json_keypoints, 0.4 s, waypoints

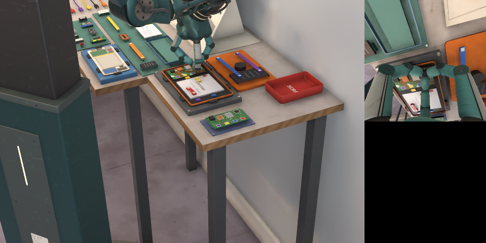R 439 -100 24, 0 0 -100, 8 -100 0, 11, tips 0 -15 136, 11 6 136, -12 7 137. Base. Camera -898 -744 836, 74 38 -56, 44 -90 -4
{"arm": {"points": [438.7, -100.2, 143.7, 437.4, -84.6, 23.7, 440.0, -115.6, 23.7], "thumb": [0.0, -14.9, 135.8], "index": [11.2, 6.4, 136.3], "middle": [-11.9, 6.9, 136.6]}, "base": [0.0, 0.0, 0.000]}

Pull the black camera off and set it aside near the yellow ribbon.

{"arm": {"points": [438.4, -100.5, 149.6, 437.6, -90.4, 29.6, 439.2, -110.3, 29.6], "thumb": [0.0, -5.5, 130.2], "index": [-2.9, 0.4, 125.3], "middle": [3.0, 0.4, 124.6]}, "base": [-0.1, 0.0, 0.000]}
